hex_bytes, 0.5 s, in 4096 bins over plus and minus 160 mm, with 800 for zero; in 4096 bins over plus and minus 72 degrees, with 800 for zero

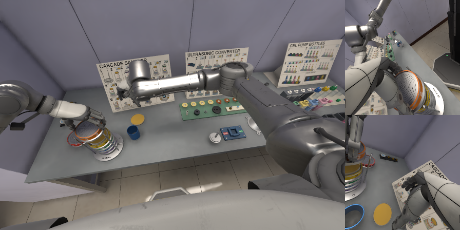R -222 501 452, 0 100 0, -85 0 52, 93, tips 10 -4 134, 25 105 136, 7 106 136, -11 106 131. L -350 474 275, 0 100 0, -98 0 -20, 97, tips 9 12 132, 25 -101 135, 6 -102 135, -11 -98 132. Base. Camera 1483, 0 81 59, 100 0 0

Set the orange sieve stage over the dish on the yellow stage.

8008008008008008001978008008008008008008008008008008008008067E4A797FF7ED8003457FF8057FE800800800800800800800800800800800800
